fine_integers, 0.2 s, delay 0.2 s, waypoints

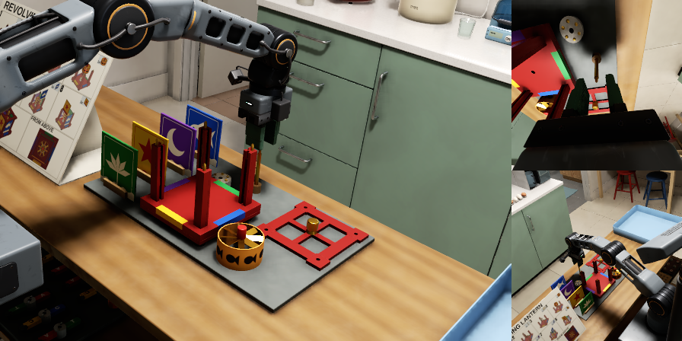R 679 -78 131, 0 0 -100, 100 0 0, 30. Base. Camera -194 -771 661, 69 55 -47, 66 -74 10
67884,-7774,13150,-22198,-22220,-20,2990,0,0,0

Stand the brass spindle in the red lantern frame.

67884,-7774,9150,-22196,-22220,-19,0,22,0,-6
